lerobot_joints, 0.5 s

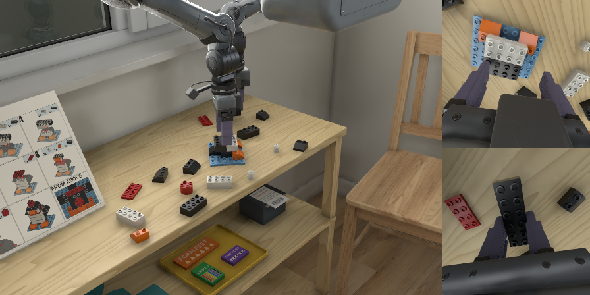R joints 63 31 -98 82 -65 -20 -5, 457 -182 52, 0 0 -100, -60 -80 0, 31. L joints 77 6 -123 102 -60 -19 58, 307 17 78, 0 1 -100, -81 59 1, 78. Torso joints 497. Base. Camera -604 938 719, 63 -62 -47, -72 -70 -3
{"right_j1.pos": 63.4, "right_j2.pos": 31.0, "right_j3.pos": -98.1, "right_j4.pos": 82.0, "right_j5.pos": -64.6, "right_j6.pos": -19.5, "right_j7.pos": -4.8, "right_grip.pos": 33, "left_j1.pos": 77.2, "left_j2.pos": 5.7, "left_j3.pos": -122.6, "left_j4.pos": 101.6, "left_j5.pos": -59.7, "left_j6.pos": -18.9, "left_j7.pos": 58.4, "left_grip.pos": 83, "t1.pos": 497.2, "forward.pos": 0.0, "left.pos": 0.0, "turn_left.pos": 0.0}

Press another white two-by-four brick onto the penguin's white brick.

{"right_j1.pos": 64.7, "right_j2.pos": 19.1, "right_j3.pos": -100.9, "right_j4.pos": 93.4, "right_j5.pos": -72.1, "right_j6.pos": -25.0, "right_j7.pos": 22.3, "right_grip.pos": 0, "left_j1.pos": 77.9, "left_j2.pos": 32.1, "left_j3.pos": -125.9, "left_j4.pos": 117.4, "left_j5.pos": -55.8, "left_j6.pos": -27.7, "left_j7.pos": 61.3, "left_grip.pos": 83, "t1.pos": 497.4, "forward.pos": -0.3, "left.pos": 0.0, "turn_left.pos": 0.0}
